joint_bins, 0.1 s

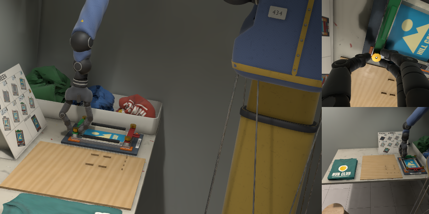R joints 51 101 -107 108 -35 -8 -29, 255 -769 72, 0 0 -100, -51 86 0, 24, tips 0 -24 176, 15 22 178, -15 22 178. Torso joints 944. Camera 2032 233 803, -90 -33 -28, -38 91 15

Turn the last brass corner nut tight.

124 128 132 128 129 128 92 40 128 128 128 128 128 128 128 128 128 128
